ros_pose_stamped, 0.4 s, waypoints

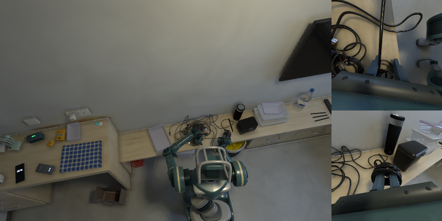R 462 -272 119, 77 -50 -39, -36 -85 39, 14. L 452 -43 32, -9 -32 -94, -96 29 -1, 36. Base. Camera -318 226 1998, 51 2 -86, -8 -99 -7
right_pose: {position: {x: 0.4621, y: -0.2725, z: 0.1193}, orientation: {x: 0.832, y: -0.059, z: 0.481, w: 0.269}}
right_gripper: {position: 0.0141}
left_pose: {position: {x: 0.4519, y: -0.0433, z: 0.0315}, orientation: {x: 0.585, y: -0.793, z: 0.105, w: 0.132}}
left_gripper: {position: 0.0362}
base: {forward: 0.0000, left: 0.0000, turn_left: 0.000}

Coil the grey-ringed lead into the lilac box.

right_pose: {position: {x: 0.4619, y: -0.2640, z: 0.1176}, orientation: {x: 0.833, y: -0.059, z: 0.481, w: 0.268}}
right_gripper: {position: 0.0003}
left_pose: {position: {x: 0.4599, y: -0.0414, z: 0.0736}, orientation: {x: 0.588, y: -0.799, z: 0.074, w: 0.097}}
left_gripper: {position: 0.0403}
base: {forward: -0.0001, left: 0.0002, turn_left: 0.000}
